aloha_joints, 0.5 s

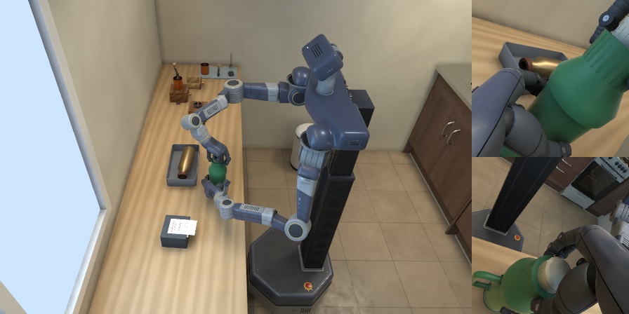R joints 4 84 -87 54 118 -104 -111, 445 7 224, -1 0 -100, -96 27 1, 53, tips 15 9 124, 24 77 125, 6 77 126, -10 41 66, -21 39 59. L joints 66 29 -92 79 108 -47 -12, 448 14 108, -29 -90 -34, -95 30 0, 71, tips 15 -7 125, 24 -92 125, 6 -92 125, -10 -42 57, -22 -41 52. Torso joints 684. Base. Camera 416 1204 1346, -3 -74 -67, -100 1 3
[1.145, 0.509, -1.600, 1.382, 1.877, -0.828, -0.205, 0.74, 0.015, -0.007, 0.125, 0.024, -0.092, 0.125, 0.006, -0.092, 0.125, -0.010, -0.042, 0.057, -0.022, -0.041, 0.052, 0.072, 1.472, -1.514, 0.936, 2.061, -1.814, -1.931, 0.56, 0.015, 0.009, 0.124, 0.024, 0.077, 0.125, 0.006, 0.077, 0.126, -0.010, 0.041, 0.066, -0.021, 0.039, 0.059, 0.684, 0.000, 0.000, 0.000]

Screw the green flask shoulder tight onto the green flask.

[1.146, 0.509, -1.602, 1.385, 1.876, -0.827, -0.203, 0.58, 0.018, -0.049, 0.116, 0.023, -0.071, 0.125, 0.006, -0.071, 0.122, -0.011, -0.042, 0.056, -0.021, -0.041, 0.052, 0.380, 1.446, -1.527, 1.323, 2.030, -1.319, -1.195, 0.36, 0.019, 0.055, 0.112, 0.022, 0.055, 0.120, 0.005, 0.056, 0.118, -0.010, 0.041, 0.061, -0.020, 0.039, 0.055, 0.683, 0.000, 0.000, 0.000]
